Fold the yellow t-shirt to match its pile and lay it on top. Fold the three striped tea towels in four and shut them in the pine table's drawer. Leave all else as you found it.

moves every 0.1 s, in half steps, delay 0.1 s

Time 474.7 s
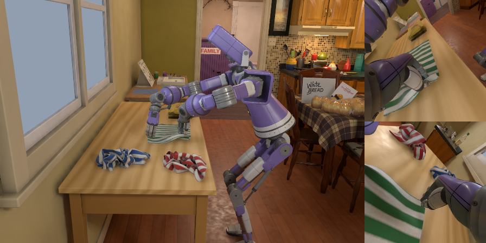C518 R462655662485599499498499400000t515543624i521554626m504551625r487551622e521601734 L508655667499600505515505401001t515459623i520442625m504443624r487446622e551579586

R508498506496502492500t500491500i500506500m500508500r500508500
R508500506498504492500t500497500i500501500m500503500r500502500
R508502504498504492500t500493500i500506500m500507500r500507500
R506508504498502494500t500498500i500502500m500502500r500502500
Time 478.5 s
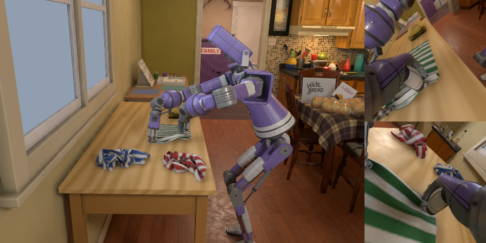C518 R464663664492600496495496400009t515539622i521560624m504563624r487560622e523605735 L509655667499600505515505401001t515459623i520442625m504443624r487446622e551579586

Ri500493498m500497499
Rt501507498r500499500
R500506504
R500508504m500498500
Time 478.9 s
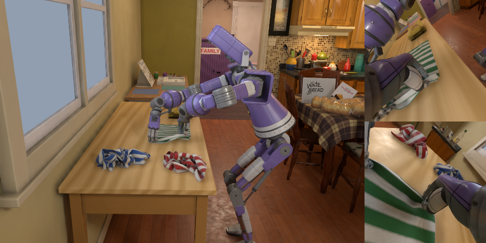C518 R464663664492600496495496400003t516542621i521558624m504562623r487558622e523606736 L508655667499600505515505401001t515459623i520442625m504443624r487446622e551579586

R500508504t501506498i499494498r500499500
Rm500497500
Rr500499500
R500508506i500493498
Rt501506498
hold
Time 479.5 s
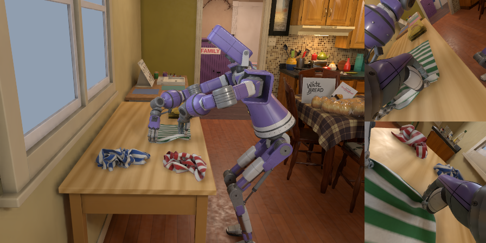C518 R464663665492600496495496400001t515543621i521558624m504560624r487557621e523606736 L508655667499600505515505401001t515459623i520442625m504443624r487446622e551579586

Rt501507498r500499500
hold
R500506504i499493498m501498500
hold
Ri499492498
Rm500498500r500499500
Rt502507498
R500506504t502508497i500492497
R500496508500502498500i500491497m500498499r500499500 L500494504
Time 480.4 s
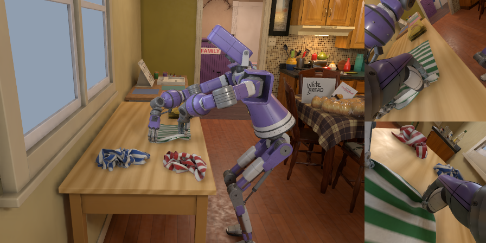C518 R465663665492600496495496400000t515543622i521558625m504558624r487555621e523606737 L508655667499600505515505401001t515459623i520442625m504443624r487446622e551579586

R498484512498502496500 L500486508498500500500
R498464518498502496500 L500474516
R498450522496502496500t501508497 L500468520496500500500
R498446528494502496500 L500466526496500500500
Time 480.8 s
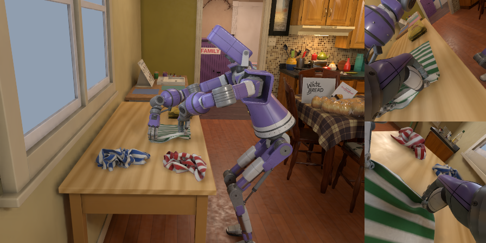C518 R464658668494600495494495400000t515543622i522557625m504557623r487554621e522604741 L508651669499600504515504401001t515459623i520442625m504443624r487446622e549577587

R498446532494502494500m500499500 L498466530496500500500
R500450536494502494500 L500468534496500498500
R499454540494504494500 L499468538496500498500
R499460544494504496500t501509497m500499500 L499468542494502500500e468466534
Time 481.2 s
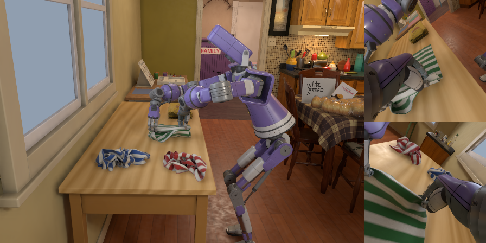C518 R464647674498600491492491401000t515543622i522557625m504556623r487554621e521602750 L508645675500600501516501401001t515459623i520443625m504443624r487446622e545572591

R497462548494502498500 L499468546492502500500
R497466550494502500500 L499472550492502500500
R499470552494502500500i499490497m500499500r500499500e507490554 L499472552492502498500
R499472554494502500500 L501474552492502498500
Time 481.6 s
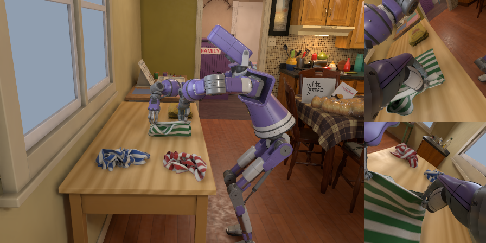C518 R464640684499599486490486401000t515544622i522558625m504556623r487554621e522600761 L508638685500600495514495401001t515459623i520443625m504443624r487446622e537565600

R499474556494502500500 L501476554492502498500t501487495
R499480556494502500500t501510496m500499500r500499500 L501482556492502500500
R499486560492502500500 L499486558492502500500e467474566
R499494560492502500500 L499494558492502500500e469478568
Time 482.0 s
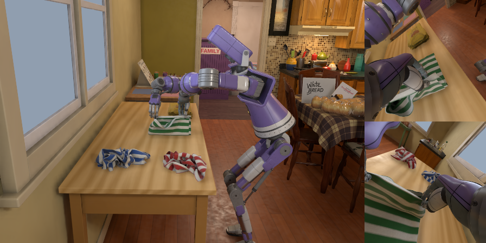C518 R464635694498598483488483402000t515543622i522557625m504555624r487553621e524600768 L508634694501599490513490401001t515459623i520443625m504443624r487446622e532562608

R499502560494502500500i499490496 L499500560492502500500e471484568
R499508560494502500500 L501508560492502500500e473492568
R501516560492502500500 L501516558492502498500e475496570
R501522558492502500500 L501522556492502498500e477504570
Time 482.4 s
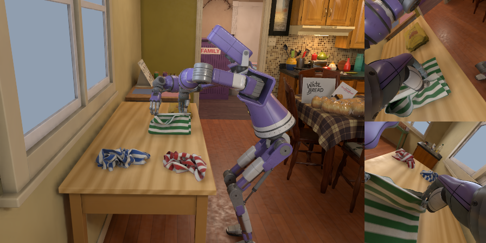C518 R464635708497597477487477404000t515543622i522557625m504555624r488552621e529603779 L508634708502599483511483402001t515459623i520443625m504443624r487446622e525558626

R499524554494502502500 L499526554492504500500
R499530554494502500500 L501530552492504500500
R499532552494502500500 L501530550492502500500
R499534550492502502500 L501534548492502500500
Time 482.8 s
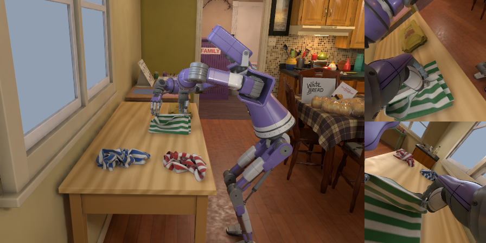C518 R464640717496596473486473405000t515543622i522557625m504555624r488552621e532606783 L508639717502597478509478403001t515459623i520443625m504443624r487446622e522560637

R501538550492502502500 L499536548492502500500
R501542546492502502500 L499540546492504500500
R501544540494500500500e510514504 L501542540492504500500e497522560
R500548536494500500500e510514500 L502546536492502500500
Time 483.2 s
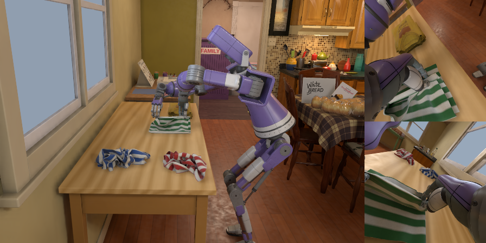C518 R464648728495594467485466407000t515543622i522557625m504555624r488552621e537611787 L509648728502596471507471405001t515459623i520443625m504443624r487446622e519566653

R500550534492500502500e508516496 L502546534494502502500e499538548
R502544526 L502542524494502500500e500544530
R502532518496500500500 L502530516496502500500e500538520
R500516506498500500500 L500516508
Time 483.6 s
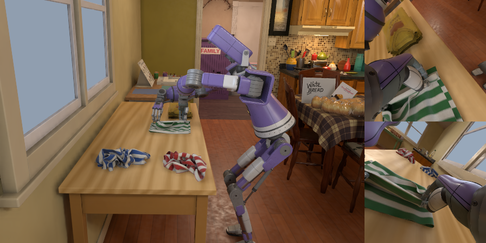C518 R464657735494593463485462409000t515543622i522557625m504555624r488552621e538613786 L509656734502594466505466406001t515459623i520443625m504443624r487446622e519574661

hold
hold
hold
hold
R500502506
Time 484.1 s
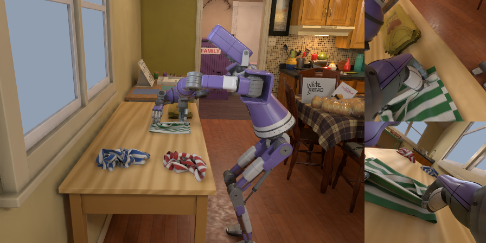C518 R464659735494592462485461409000t515543622i522557625m504555624r488552621e538614785 L509658735502594466505466406001t515459623i520443625m504443624r487446622e519575661

R502506510
R502506510504500500500t501506498i499492498r500501500
R500502508506500500500t500497501i499499499m500503501r500505500
R500500506508500500500t500489502i499504500m500507501r500509500
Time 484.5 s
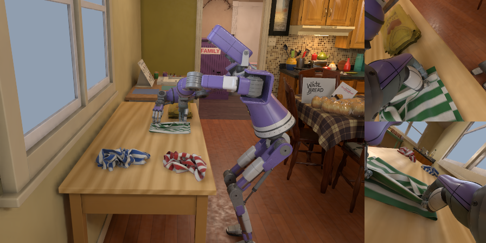C518 R464660737494593464485464408000t515543622i521557625m504555624r488554621e538614786 L509658734502594466505466406001t515459623i520443625m504443624r487446622e519575661

R500500504508500500500t500490502i499503500m500505501r500507500
R500500504508500498500t500487502i500508501m500507501r500509500
R500498508510500498500t500495501i500503501m500502501r500503500
R498498520518500496500t500495500i500505500m500505500r500505500
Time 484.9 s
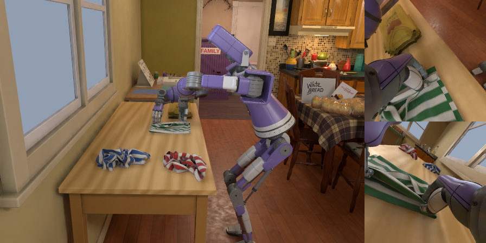C518 R464660738495595469485468406016t515531625i521562626m504562625r487563621e538613787 L509658734502594466505466406001t515459623i520443625m504443624r487446622e519575661

R498496534526500496500t500499500i500501500m500502500r500501500
R499492538528500496500t500497500i500504500m500504500r500504500
R502486536526500496500t500499500i500502500m500502500r500501500
R502474528524500494500t500497500i500503500m500503500r500503500
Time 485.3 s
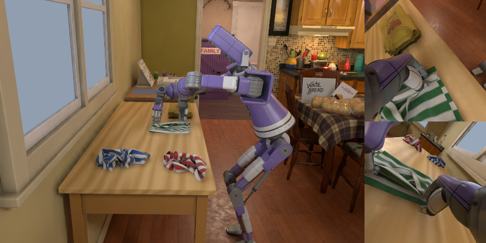C518 R464658746497599487484487402023t515528625i521566626m504566625r487567621e537607789 L509658734502594466505466406001t515459623i520443625m504443624r487446622e519575661

R502464518522500496500t500498500r500501500
R504458502520500496500t500497500i500502500m500502500r500502500
R506458486518500496500r500502500
R504460472516500496500i500501500m500501500
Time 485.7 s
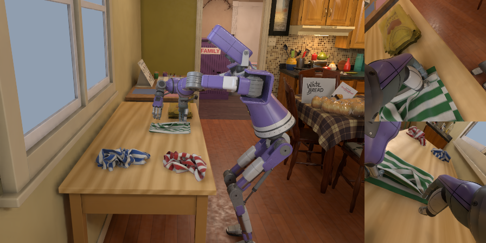C518 R465650748500600502484502401028t515525625i521568626m504568625r487569621e536601790 L509658734502594466505466406001t515459623i520443625m504443624r487446622e519575661

R504466464514500498500t500499500i500501500m500502500r500502500
R505472458512500498500t500499500
R505478456510500498500
R503484462508500498500
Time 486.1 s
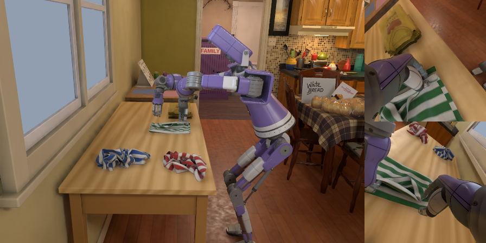C518 R466644740502599511484511402030t515524625i521569626m504570625r487570621e533598788 L509658734502594466505466406001t515459623i520443625m504443624r487446622e519575661

R500490472506500500500e488486490
R500494486
hold
hold
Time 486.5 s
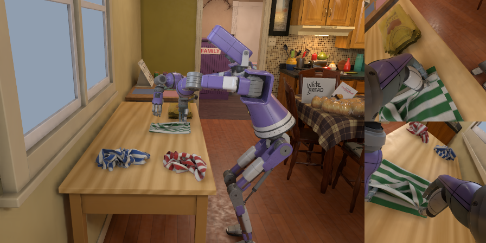C518 R466643736502599514484514402031t515524625i521569626m504570625r487571621e531596786 L509658735502594466505466406001t515459623i520443625m504443624r487446622e519575661

hold
R504502488500500498500 L500500500502500500500
R508502476502500496500 L500500500504500500500e498512490
R513502458504500494500 L500500500506500500500e498516482
R515502450506500494500m500499500r500499500 L500502498508500500500e496520482
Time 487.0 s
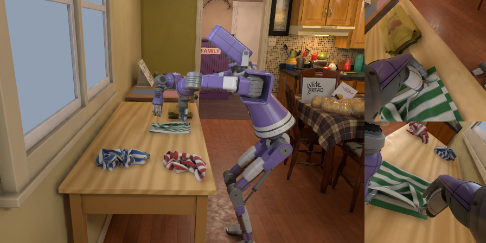C518 R467643733504599515484515402031t515524625i521569626m504570625r487571621e530596784 L509657735502595468505467406001t515459623i520443625m504443624r487446622e519577659

R519504442508500494500 L500502500510500500500
R521508444508502492500 L500504498510500500500
R521508444508502490500 L500502500512502502500
R523514450508502490500 L500506500514500500500
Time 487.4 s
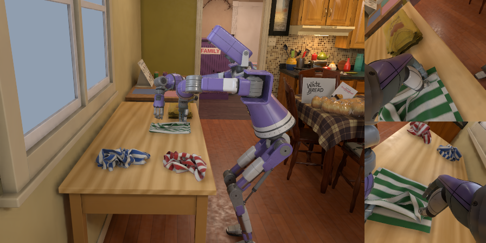C518 R471644723508598519484520403030t515524625i521569626m504569625r487570621e527597780 L509658735501596473505473404001t515459623i520443625m504443624r487446622e519579656

R525524458508502490500 L502508502520500500500
R526534470508502492500 L500510500524500500500
R522546482 L500510500526500500500
R516550490 L500510500522500500500
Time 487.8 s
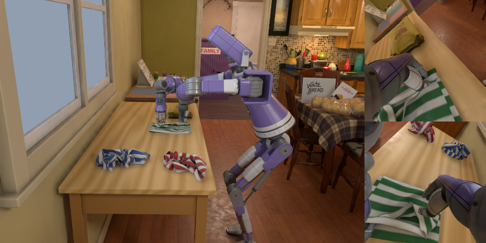C518 R476649715515595526484528405030t515524625i521569626m504569625r487570621e525600774 L509660735501599488505488401002t515459623i520442625m504443624r487446622e519584647

R512546496 L500508500518500502500
R508534500 L500506500512500502500
R504518500 L500504500506500500500
Lm501505498
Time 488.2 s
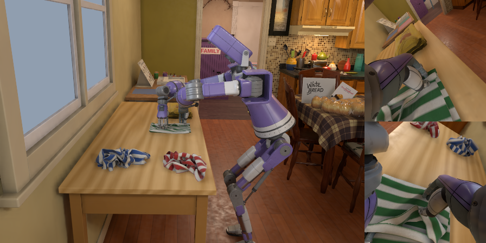C518 R479658714515595526484528405030t515524625i521569626m504569625r487570621e527604774 L509661736500600499505499400002t515459623i520442625m504443625r487446622e519587643

hold
hold
hold
R498500510
R496502522e502492510
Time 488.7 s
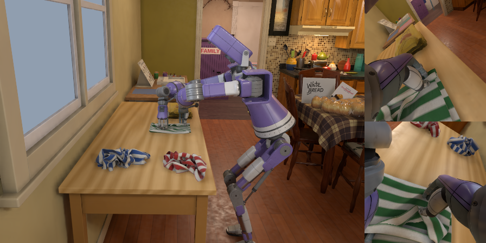C518 R479658714515596526484528405030t515524625i521569626m504569625r487570621e527604774 L509661736500600500505500400002t515459623i520442625m504443625r487446622e519587643

R492502536
R487500544
R485502548
R483500548
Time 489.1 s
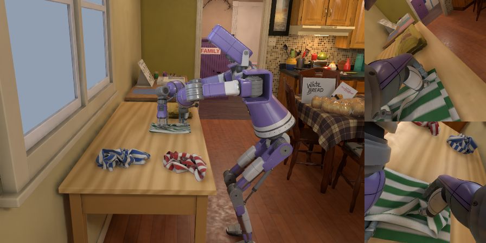C518 R477658721515596525484528405030t515524625i521569626m504569625r487570621e528602778 L509661736500600500505500400002t515459623i520442625m504443625r487446622e519587643

R479502546
R477502544
R473502544
R471500542
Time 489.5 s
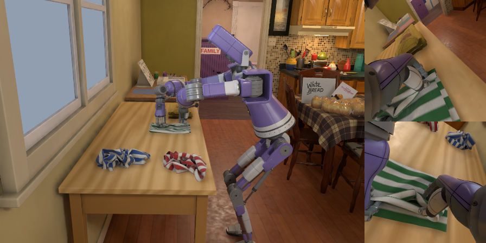C518 R473659731515596525484528405030t515524625i521569626m504569625r487570621e529602779 L509661736500600500505500400002t515459623i520442625m504443625r487446622e519587643

R471500540
R469500540500500500500
R469500540
R467502538
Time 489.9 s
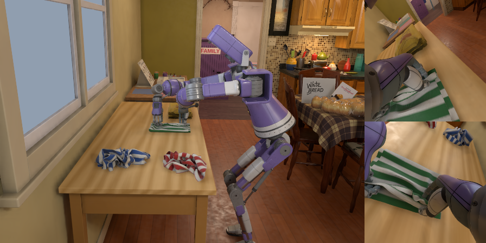C518 R467659739515596525484527405030t515524625i521569626m504569625r487570621e527600777 L509661736500600500505500400002t515459623i520442625m504443625r487446622e519587643

R465502538
R464500536
R468498536
R476494532 Lr501503499
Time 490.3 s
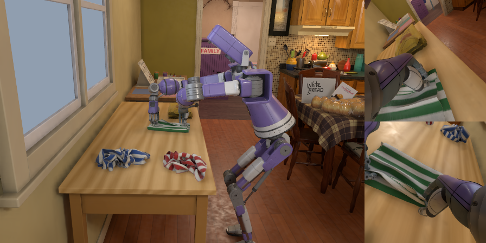C518 R460659747516596525484527405030t515524625i521569626m504569625r488570621e523597769 L509661736500600500505500400001t515459623i520442625m504443625r487445622e519587643

R488476524
R500460514
R508452504498500504500
R512454498492500506500
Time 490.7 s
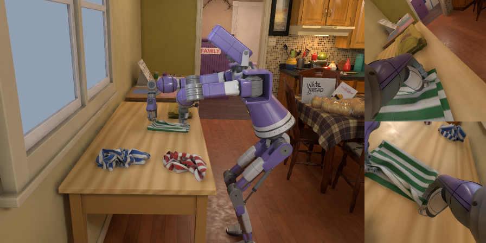C518 R458653751515596525484527405030t515524625i521569626m504569625r487570621e523594771 L509661736500600500505500400001t515459623i520442625m504443625r487446622e519587643

R518458488488500508500e523496562
R520464476486502508500
R522468468488502510500
R521476462488500510500
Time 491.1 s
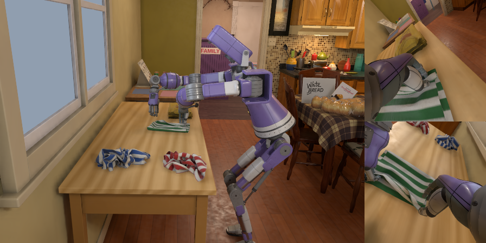C518 R461646748510598519483520404030t515524625i521569626m504569625r487570621e527594781 L509661736500600500505500400001t515459623i520442625m504443625r487446622e519587643

R521482460488500508500
R521488460490500506500
R516490466492500506500
R510494474494500504500
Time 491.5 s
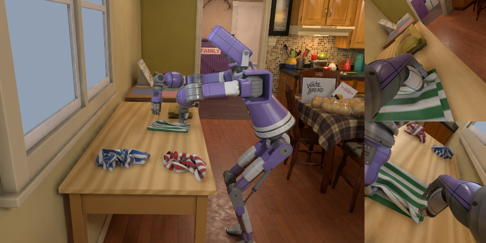C518 R465642740504599511482512402030t515524625i521569626m504569625r487570621e531596787 L509661736500600500505500400001t515459623i520442625m504443625r487446622e519587643

R506498486
R502500494
hold
hold
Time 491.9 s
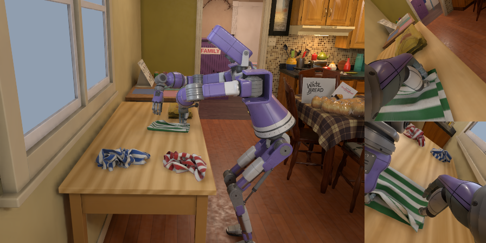C518 R466641736502600508481509402030t515524625i521569626m504569625r487570621e532597788 L509661736500600500505500400001t515459623i520442625m504443625r487446622e519587643

L500500500
R500498500 L500498500498500500500m500504498
L500498502496500500500t501492497i500507497m500503499r500500499
R500496500500502502500 L500496504494500500500t500501500i500502499m500499500r500496500
L500496504492500500500t500510502i501496500m500494501r500491500
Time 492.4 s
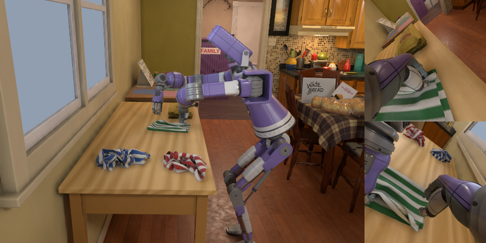C518 R466640736502600508481509402030t515524625i521569626m504569625r487570621e532597788 L509661736500600497505497400002t515460623i521442625m504443625r487445622e519586645

R500496500 L500496508t499508501i501498500m500496500r500494500
R500496502498502500500 L500498530t499512501i500493500m500493500r500492500
R500494504496506500500 L499498552504500500500t500504500i500498500m500498500r500498500e499502548
R500494510496512502500 L497484562506496502500t500505500i500495500m500495500r500495500e501496546
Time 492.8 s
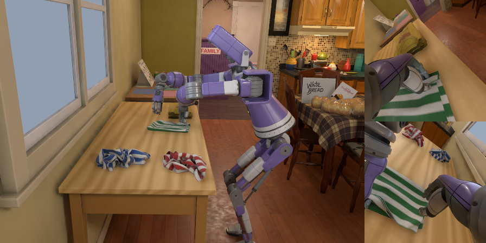C518 R466639737502600507479508403030t515524625i521569626m504569625r487570621e533597789 L509660741501600495505495400019t515471624i521437625m504436625r487436622e519586651

R500490516496516502500 L495466554508492502500t500502500m500498500r500498500e502488530
R502486518494518502500 L492448524510486502500t500503500i500496500m500496500r500496500e498472502
R504484520492520502500 L490440492508480500500e496456474
R506480518492520502500 L489442462506478500500t500502500i500498500r500497500e499450448
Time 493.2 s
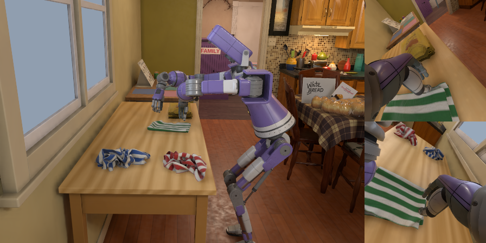C518 R466637740501600503466503406030t515524625i521569626m504569625r487570621e536597794 L507651747499600501514501401025t515473624i521433625m504433625r487432622e519580652

R508478516494518502500 L491450448504478500500t500503500i500498500m500498500
R508478514494516502500 L489456436504478502500
R508480512494514502500 L491462434504480500500i500498500m500498500r500498500
R508480512494514504500 L489466434504480500500
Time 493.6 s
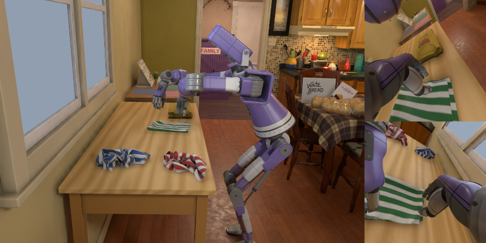C518 R468632743499600499456498410030t515524625i521569626m504569625r487570621e541595799 L505641735498600504529505404030t515476624i521431625m504431625r487430622e519573639

R510482512496516504500 L487466432504478500500t500501500
R510484510496514502500 L487468432502478502500e519478430
R508484510496514502500 L487468432502478502500i500499500m500499500e521480438
R508484510496512502500 L489470432502478502500e525484434
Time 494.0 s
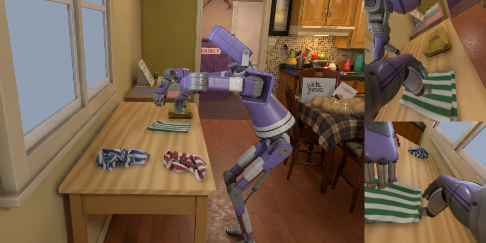C518 R469629745497600496448495415030t515524625i521569626m504569625r487570621e544595803 L503635723496600506542507409031t514476624i521430625m504430625r487429622e522570628

R510484510496512502500 L487470432502478502500t501501500r500499500e527486438
R510484508498512502500e516486516 L487472432502478500500e531486440
R510486508498512502500 L487474430502478500500t500501500i500499500m500499500e533488440
R508484508498512502500 L487474428502478502500t500501500e537490442
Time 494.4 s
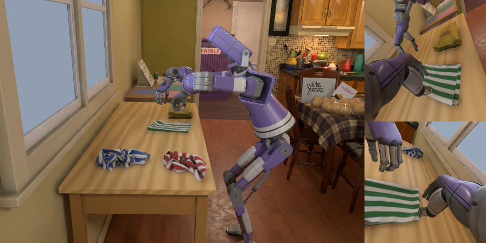C518 R471626747495600494440492420030t515524625i521569626m504569625r487570621e548594806 L500629709495600507556509418033t515477624i521429625m504429625r487428622e528567614

R510490508496512502500 L487478430502478502500t500501500r500499500e537494446
R510488506496514502500 L485480428502478502500e541496445
R510488506498512502500 L487480430502480502500t500501500i500499500m500499500
R510490504498512502500 L487484428500480502500
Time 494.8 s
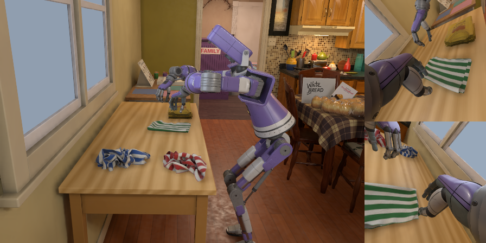C518 R473623748493599492433489427030t515524625i521569626m504569625r487570621e553591810 L497624692491599508569512429035t515478624i521428625m504428625r487427622e538566599

R510490506496512502500 L485484428502480500500t500501500
R510492504496512502500 L485488428502478500500
R510494504498512502500 L487492430502480502500
R508494502498510502500 L489494440500484502500e538500469
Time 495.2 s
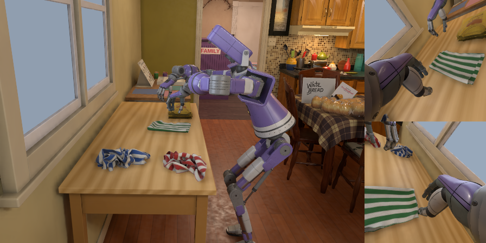C518 R475621749490599491427487433030t515524625i521569626m504569625r487570621e556590812 L494621677489599508579514440036t515479624i521427625m504427625r487427622e548567590

R506496500498506502500 L491496456500488500500
L494498478
hold
L500500500
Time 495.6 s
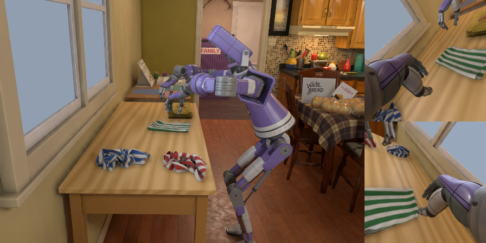C518 R476621749489599490425485435030t515524625i521569626m504569625r487570621e557590813 L493621672489599508582514444036t515479624i521427625m504427625r487427622e551567587

hold
R502500498 L500500498
R510502488502498498500 L506500486500504500500
R520504474502494498500t500499500i500502500m500502500r500502500 L512500468500510500500
R535504456502488498500 L523500444498518498500
R547506445502484498500t500498500i500502500r500502500 L529500428498522498500
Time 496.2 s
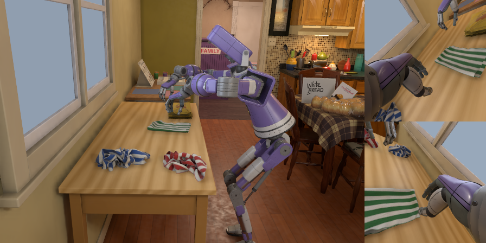C518 R479621746490599491427487433031t515524625i521570626m504570625r487570621e557591813 L494621667489599508579514441037t515479624i521427625m504427625r487427622e558568582

R551508439502484498500t500498500i500502500m500502500r500502500 L533498422498524498500
R549508439502484496500t500498500 L531500424498524498500
R539506451502488496500r500502500 L525500440498520498500
R528506464502490498500 L519500456498516498500
